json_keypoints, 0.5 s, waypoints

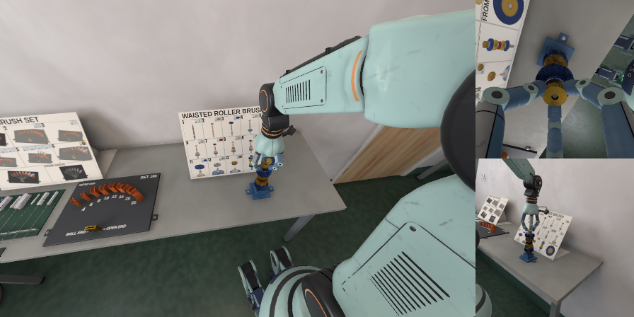R 340 -29 187, -1 0 -100, -95 32 0, 25, tips 0 -20 146, 18 10 146, -17 10 146. Base. Camera 50 183 634, 60 -22 -77, -35 -94 0
{"arm": {"points": [340.7, -28.3, 307.5, 361.1, -35.9, 187.4, 318.9, -21.7, 187.6], "thumb": [0.0, -20.3, 145.9], "index": [17.9, 10.1, 146.0], "middle": [-17.4, 9.8, 145.7]}, "base": [0.0, 0.0, 0.000]}

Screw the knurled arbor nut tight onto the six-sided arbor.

{"arm": {"points": [341.0, -28.5, 307.5, 344.8, -42.6, 187.5, 335.2, -14.7, 187.6], "thumb": [0.0, -10.3, 140.9], "index": [3.8, 2.8, 138.8], "middle": [-3.6, 2.0, 138.4]}, "base": [-0.7, -0.4, 0.000]}
